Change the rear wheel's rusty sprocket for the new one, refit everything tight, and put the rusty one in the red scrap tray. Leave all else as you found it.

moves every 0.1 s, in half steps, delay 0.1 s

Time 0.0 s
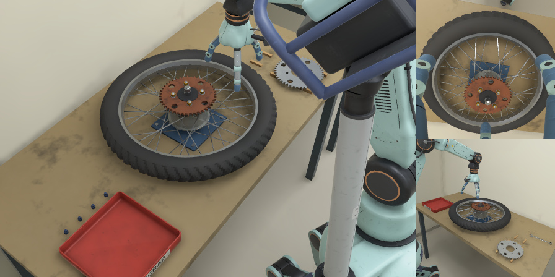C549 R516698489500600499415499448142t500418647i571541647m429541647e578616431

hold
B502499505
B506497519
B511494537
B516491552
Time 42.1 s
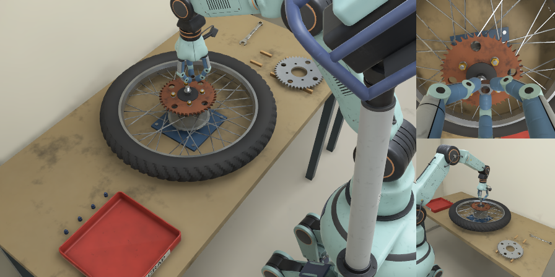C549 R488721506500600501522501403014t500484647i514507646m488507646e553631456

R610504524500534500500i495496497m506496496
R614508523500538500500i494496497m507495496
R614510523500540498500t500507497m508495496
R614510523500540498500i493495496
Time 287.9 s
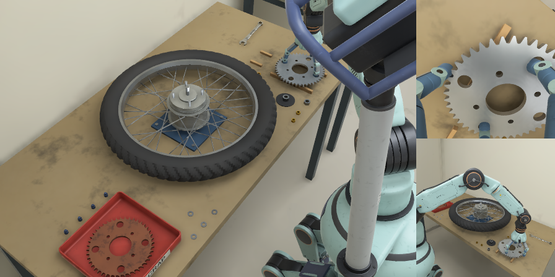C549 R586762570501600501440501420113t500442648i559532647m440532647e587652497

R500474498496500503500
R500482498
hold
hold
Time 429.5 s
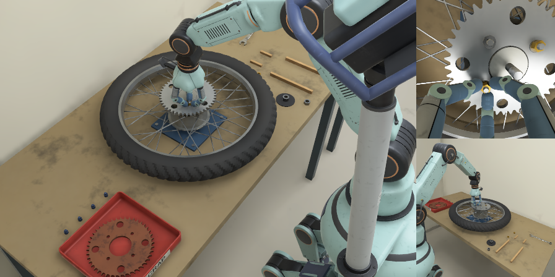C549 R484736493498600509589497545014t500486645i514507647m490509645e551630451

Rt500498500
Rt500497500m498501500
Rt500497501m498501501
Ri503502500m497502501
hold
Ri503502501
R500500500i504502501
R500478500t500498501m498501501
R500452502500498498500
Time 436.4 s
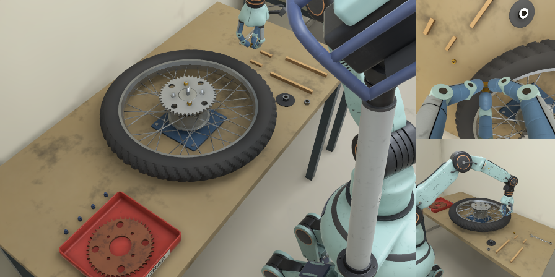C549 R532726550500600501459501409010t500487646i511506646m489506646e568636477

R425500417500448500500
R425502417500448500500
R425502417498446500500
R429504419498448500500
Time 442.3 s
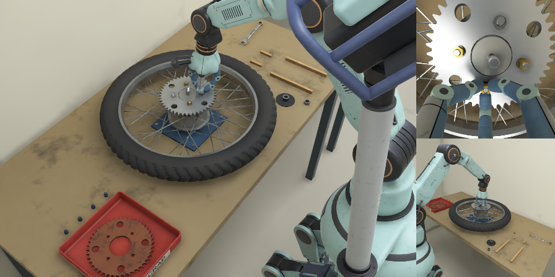C549 R493735506490600499529504595009t500488646i510506646m489506646e557629458

R500502500490608499500
R500502500490610499500
R500502500490608499500i492496496m508495496
R500502500490606499500
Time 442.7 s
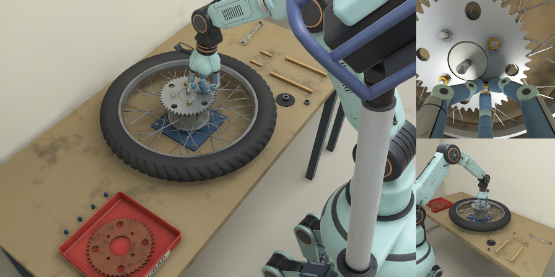C549 R493735506490600499590509543008t500488646i510506646m489506645e557629458

R500502498490608499500
R500502498490600499500
R500502500494562499500
R500502500498522498500
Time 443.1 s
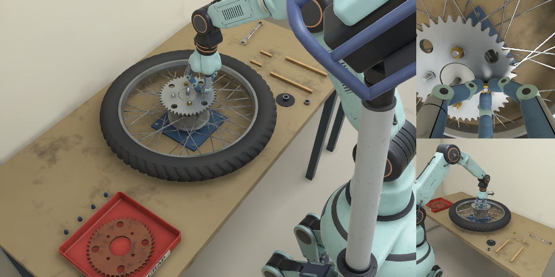C549 R494735506490599499594509466008t500488646i511506646m489506645e557629458

hold
hold
Rt500505497i494497497m506497497
R500498498t500502499i498499499m502499499
R500490498t500499500i501501500m499500500
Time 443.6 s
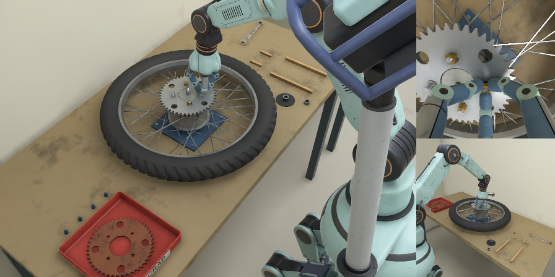C549 R494735506491600498590508456009t500488646i511506646m489506646e556629458

R500482500502492500500t500497500i502502500m497502500
R500484500504452501500
R500494500508408501500t500497500m498501500
R500500502510390501500i502501501m498501501
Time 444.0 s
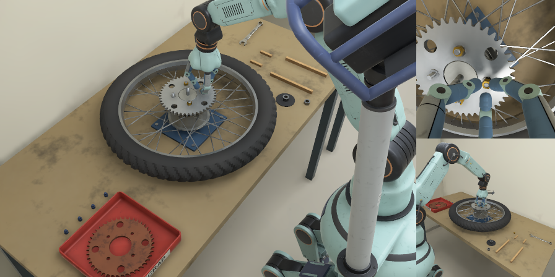C549 R494732506490600499598509481014t500485646i513507646m487508645e557628457

R500500500510386501500t500498501
R500500500510386501500i502501501
R500500500510386501500t500499500
R500500500510386501500
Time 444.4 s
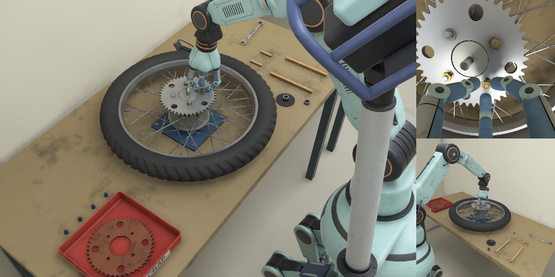C549 R494732506491600499578508562018t500483647i515508647m486508646e557628457

R500500500510384501500
R500500500510384501500
R500500500510386501500
R500500500510386501500
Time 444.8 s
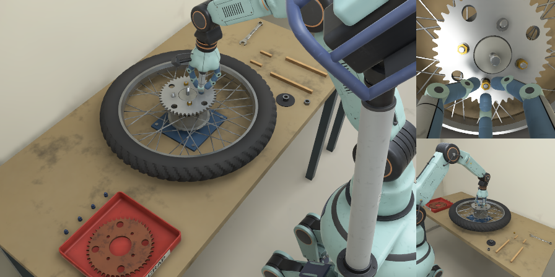C549 R494732506491600498503502600018t500483646i515508647m486508646e557628457

R500500500510384501500
R500500500510384501500
R500500500510386501500
R500500500510388501500
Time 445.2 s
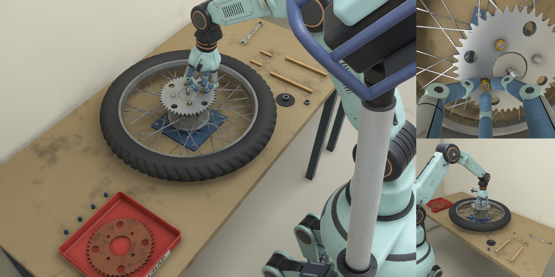C549 R494732506491600498425494566018t500483646i515508647m486508646e557628457

R500500500510386501500
R500500500510386501500
R500500500510386501500
R500500500510386501500
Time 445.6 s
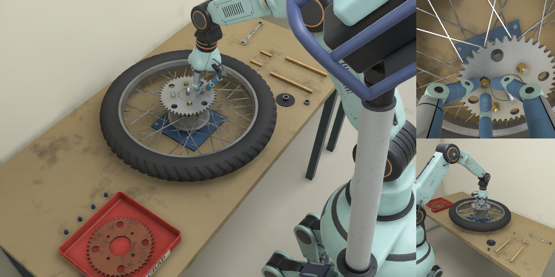C549 R494732506491600498401491486018t500483646i515508647m486508646e557628457

R500500500510384501500
R500500500512386502500
R500500500512386502500
R500500500510386501500
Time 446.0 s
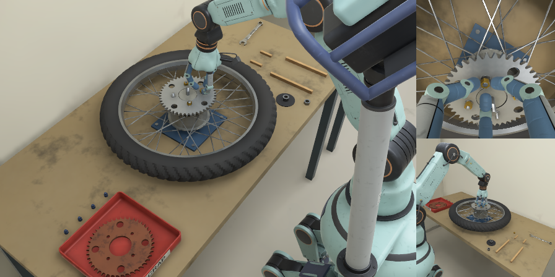C549 R494732506490600499448494415018t500483646i515508647m486508646e557628457

R500502500510394499500
R500510500506432499500
R500516500
R500514500
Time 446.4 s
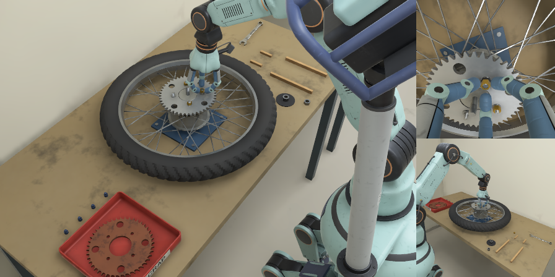C549 R494734506491600498508499400018t500483646i515508647m486508646e557629457

R500508500
R500504500
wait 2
Rt500504500i495498500m504498500
hold
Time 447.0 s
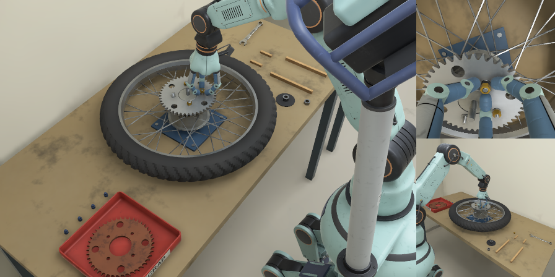C549 R494735506491600498507499400018t500483646i515508647m486508646e556629458

Rt500504500i495497500m504498500
Rt500504500i495497500m504497500
Rt500501500i497498499m502499499
Rt500504498i494496496m506496497
Rt500507495i490494493m510494493
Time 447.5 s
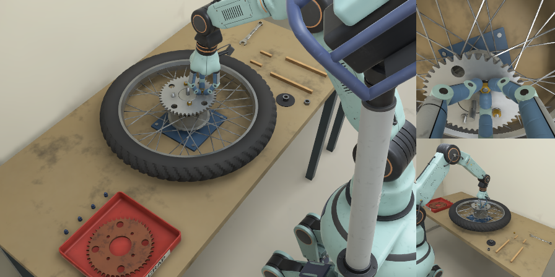C549 R494735506491600498507499400010t500486647i511506648m489506647e556629458

Rt500507496m509495494
R498500500498526500500
R500500500494572501500i491495495
R500500500492604499500m508495496
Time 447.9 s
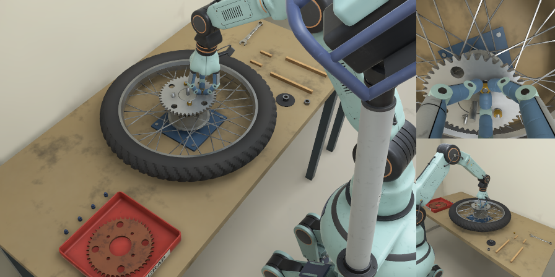C549 R494735506491600498500498400009t500487646i511506646m490506646e556629458

R500500500490612499500
R500500500488614500500
R500500500488614500500
R500500500490614499500
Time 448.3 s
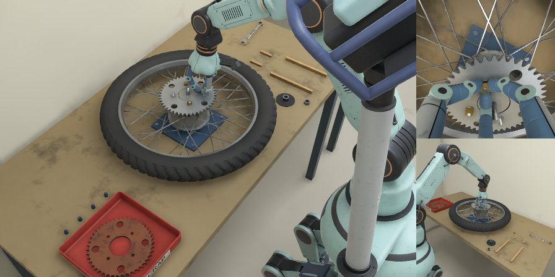C549 R493735506491600499427492433009t500487646i511506646m490506646e556629458

R500500500490616499500
R500500500490614499500
R500500500488614500500
R500500500488614500500
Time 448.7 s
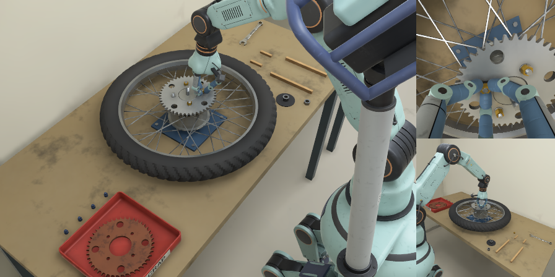C549 R493735506491600499401491513009t500487646i511506646m490506646e556629458

R500500500490616499500
R500500498490614499500
R500500498490614499500
R500500500490616499500
